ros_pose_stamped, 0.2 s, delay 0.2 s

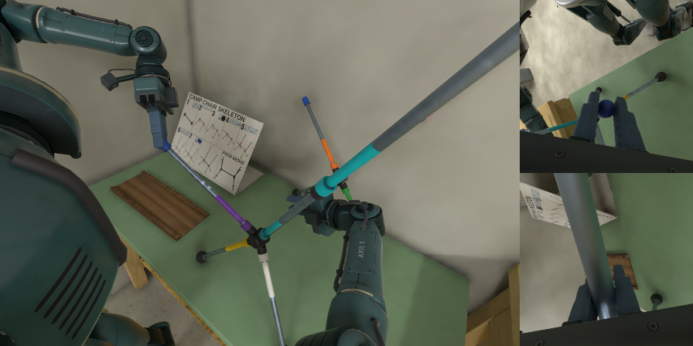R 544 123 213, -19 86 -47, 13 -45 -88, 18. L 258 262 387, -13 -63 -77, 32 70 -63, 18. Base. Camera 206 -227 677, 42 67 -61, 87 -48 8
right_pose: {position: {x: 0.5443, y: 0.1230, z: 0.2135}, orientation: {x: -0.851, y: -0.105, z: 0.047, w: 0.512}}
right_gripper: {position: 0.0183}
left_pose: {position: {x: 0.2581, y: 0.2617, z: 0.3874}, orientation: {x: -0.177, y: -0.923, z: 0.343, w: 0.007}}
left_gripper: {position: 0.0184}
base: {forward: 0.0000, left: 0.0000, turn_left: 0.000}

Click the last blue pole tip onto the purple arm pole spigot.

right_pose: {position: {x: 0.5440, y: 0.1226, z: 0.2077}, orientation: {x: -0.852, y: -0.107, z: 0.045, w: 0.510}}
right_gripper: {position: 0.0002}
left_pose: {position: {x: 0.2630, y: 0.2559, z: 0.3820}, orientation: {x: -0.175, y: -0.922, z: 0.344, w: 0.005}}
left_gripper: {position: 0.0002}
